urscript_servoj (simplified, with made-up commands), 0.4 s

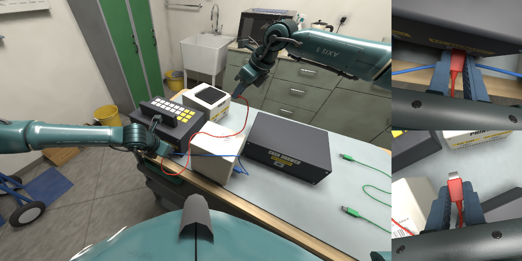R joints 99 38 -92 82 -83 72 -2, 586 -149 254, 26 27 -93, 73 -69 0, 17. L joints 81 44 -108 111 -132 48 54, 482 112 57, 44 -28 -86, -52 -85 1, 17. Torso joints 480. Base. Head 0 45. Camera 111 0 540, 71 0 -71, 0 -100 0
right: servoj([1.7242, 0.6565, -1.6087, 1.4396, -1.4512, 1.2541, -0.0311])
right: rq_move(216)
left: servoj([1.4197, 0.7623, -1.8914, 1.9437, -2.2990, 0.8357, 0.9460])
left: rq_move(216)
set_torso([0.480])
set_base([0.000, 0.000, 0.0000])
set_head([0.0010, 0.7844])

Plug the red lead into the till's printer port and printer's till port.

right: servoj([1.7314, 0.6531, -1.6002, 1.4255, -1.4433, 1.2628, -0.0406])
right: rq_move(234)
left: servoj([1.4251, 0.7691, -1.8902, 1.9527, -2.2935, 0.8405, 0.9430])
left: rq_move(185)
set_base([0.000, 0.000, 0.0003])
